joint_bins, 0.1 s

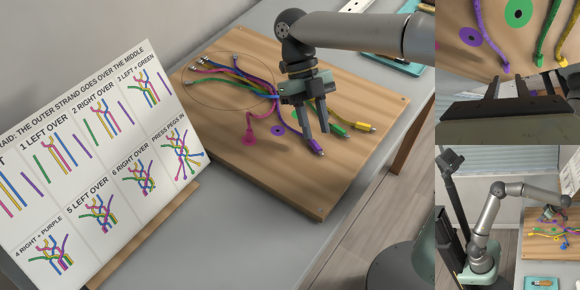R joints -51 31 -50 90 41 106 25, 425 216 48, -55 29 -78, -46 -89 0, 34. Torso joints 315. Camera 184 870 751, 41 -52 -75, -79 -61 0

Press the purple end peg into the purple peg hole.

134 128 137 130 127 124 128 78 128
